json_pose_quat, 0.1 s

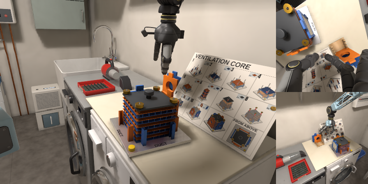R 734 -118 229, 3 2 -100, 78 63 4, 18, tips 0 -22 176, 30 123 159, 0 19 178, -30 124 157. Base. Camera 91 -519 402, 71 60 -36, 65 -76 3
{"arm": {"position": [0.734, -0.118, 0.229], "rotation": [0.009, 0.432, 0.902, 0.017], "gripper": 0.018, "thumb": [0.000, -0.022, 0.176], "index": [0.030, 0.123, 0.159], "middle": [0.000, 0.019, 0.178], "ring": [-0.030, 0.124, 0.157]}, "base": [0.000, 0.000, 0.000]}

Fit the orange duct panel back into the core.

{"arm": {"position": [0.769, -0.109, 0.228], "rotation": [0.008, 0.234, 0.972, 0.023], "index": [0.030, 0.125, 0.157], "ring": [-0.030, 0.125, 0.158]}, "base": [0.000, 0.000, 0.001]}
